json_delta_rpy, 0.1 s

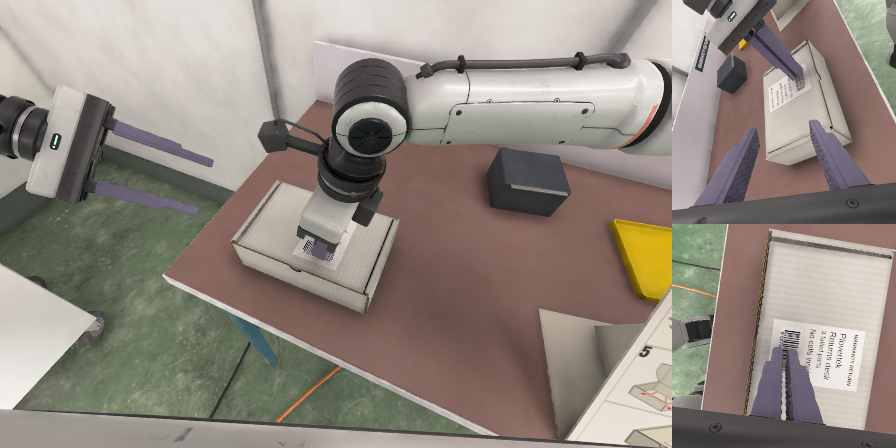R 394 38 94, 8 20 -98, 94 -35 0, 5. L 439 221 178, 10 -84 -54, -76 28 -59, 60. Head 3 53. Camera 144 5 493, 60 3 -80, 5 -100 0

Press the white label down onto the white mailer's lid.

{"right": {"position": {"x": -7.5, "y": -16.9, "z": 11.9}, "grip": 0.23}, "left": {"position": {"x": 0.0, "y": -0.1, "z": 0.0}}}
